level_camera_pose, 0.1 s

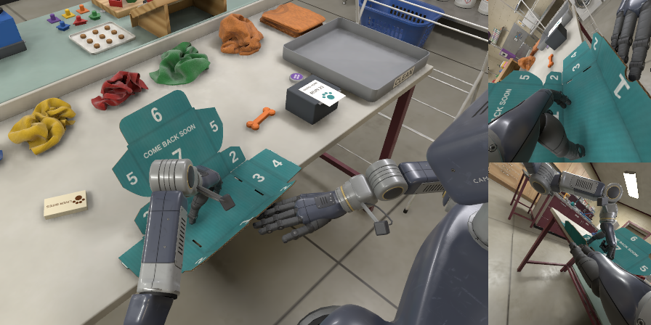R 119 771 552, -34 94 -5, -93 -34 -10, 28, tips 55 104 75, 27 143 97, 4 150 106, -16 142 101, -38 119 90. L -94 736 624, -13 99 7, -43 1 -90, 83, tips 13 2 124, 23 -96 125, 6 -96 125, -10 -41 66, -21 -39 59. Base. Camera 1555, 0 69 72, 100 0 0
R530693388466594495407466490028t500500500i500500500m500500500r500500500l500500500 L477684406487599507457501410083t500500500i500500500m500500500r500500500l500500500 B500500500

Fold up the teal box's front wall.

R527689392471596497405471490028m500503496r498502497l498505493 L476687406488599507457501410086t504502500i501499500
